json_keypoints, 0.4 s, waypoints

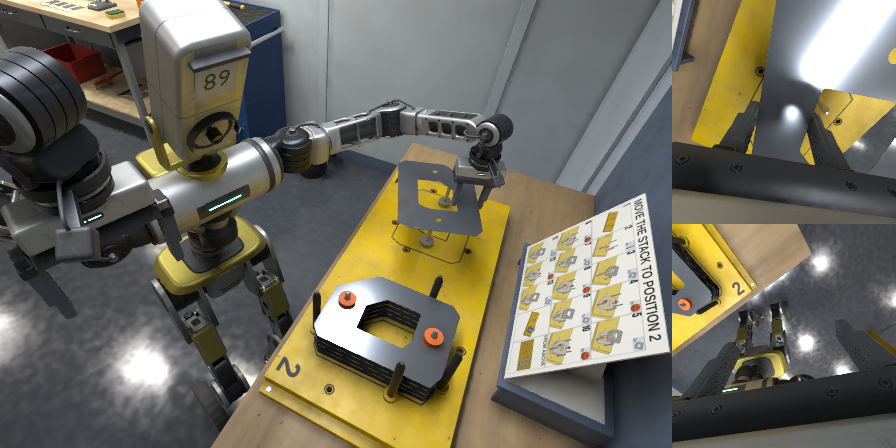R 332 -229 465, 0 0 -100, 0 -100 0, 110. L 386 526 184, 0 0 -100, -78 -62 0, 54. Base. Camera 675 -241 814, -50 50 -70, 68 73 4
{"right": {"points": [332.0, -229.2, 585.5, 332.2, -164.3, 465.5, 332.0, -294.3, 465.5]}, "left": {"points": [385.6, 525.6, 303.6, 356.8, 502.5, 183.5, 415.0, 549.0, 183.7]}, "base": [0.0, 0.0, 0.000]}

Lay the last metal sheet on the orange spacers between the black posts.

{"right": {"points": [331.5, -229.3, 585.5, 331.7, -164.3, 465.5, 331.5, -294.3, 465.4]}, "left": {"points": [405.9, 424.3, 303.9, 392.3, 396.6, 184.1, 418.7, 450.9, 183.8]}}
